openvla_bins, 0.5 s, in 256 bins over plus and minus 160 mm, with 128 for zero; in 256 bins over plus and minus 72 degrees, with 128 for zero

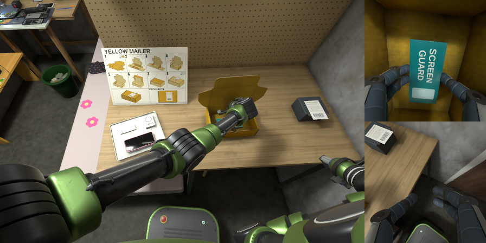R 536 174 638, 41 21 89, 57 70 -43, 30, tips 0 -24 145, 12 22 146, -12 23 146. L 247 6 938, 0 52 86, -9 -85 52, 54, tips 0 36 145, 12 -36 146, -12 -36 146. Base. Camera 829, 0 -52 -86

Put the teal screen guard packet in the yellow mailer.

128 128 128 128 128 128 60 128 128 128 128 128 128 128 128 128 128 129 129 128 128 128 117 128 140 130 128 117 129 128 117 129 128 128 128
